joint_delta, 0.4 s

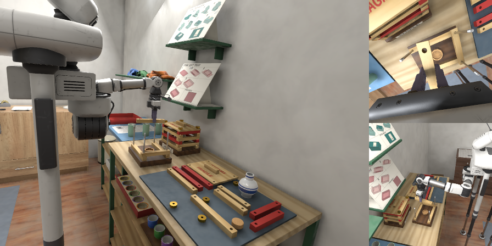R joints -87 103 82 91 76 98 8, 647 344 227, 0 0 -100, -24 -97 0, 23. Torso joints 644. Base. Camera 116 -753 490, 55 80 -21, 83 -55 9

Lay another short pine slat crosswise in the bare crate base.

R504490530392527494521491 B500500500
